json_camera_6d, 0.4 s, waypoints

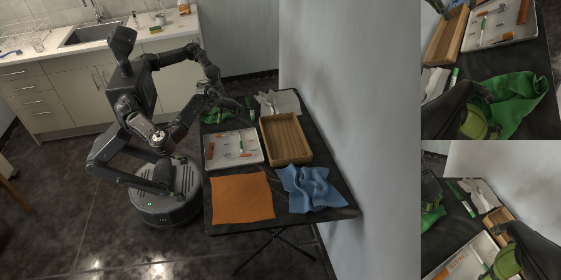R 95 -112 1447, 15 74 66, 90 -38 22, 96, tips 15 -12 123, 24 106 124, 6 106 125, -10 40 66, -21 39 60. L 49 -183 1696, -6 56 83, -65 -65 39, 46, tips 15 -16 125, 24 -77 126, 6 -77 125, -10 -40 66, -21 -39 59. Base. Camera 1029, -15 -73 -66
{"right": {"position": [0.095, -0.112, 1.447], "rotation": [-0.414, -0.562, 0.717, 0.899, -0.378, 0.223], "gripper": 0.096, "thumb": [0.015, -0.012, 0.123], "index": [0.024, 0.106, 0.124], "middle": [0.006, 0.106, 0.125], "ring": [-0.010, 0.040, 0.066], "little": [-0.021, 0.039, 0.060]}, "left": {"position": [0.049, -0.183, 1.696], "rotation": [-0.754, 0.517, -0.405, -0.654, -0.651, 0.387], "gripper": 0.046, "thumb": [0.015, -0.016, 0.125], "index": [0.024, -0.077, 0.126], "middle": [0.006, -0.077, 0.125], "ring": [-0.010, -0.040, 0.066], "little": [-0.021, -0.039, 0.059]}, "base": [0.000, 0.000, 0.000]}

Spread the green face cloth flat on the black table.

{"right": {"position": [0.095, -0.112, 1.447], "rotation": [-0.414, -0.561, 0.717, 0.899, -0.378, 0.223], "gripper": 0.096, "thumb": [0.015, -0.012, 0.123], "index": [0.024, 0.106, 0.124], "middle": [0.006, 0.106, 0.125], "ring": [-0.010, 0.040, 0.065], "little": [-0.021, 0.039, 0.059]}, "left": {"position": [0.045, -0.183, 1.699], "rotation": [-0.754, 0.517, -0.404, -0.654, -0.650, 0.387], "gripper": 0.032, "thumb": [0.015, -0.024, 0.125], "index": [0.024, -0.068, 0.126], "middle": [0.006, -0.069, 0.125], "ring": [-0.010, -0.040, 0.066], "little": [-0.021, -0.039, 0.059]}, "base": [0.000, 0.000, 0.000]}
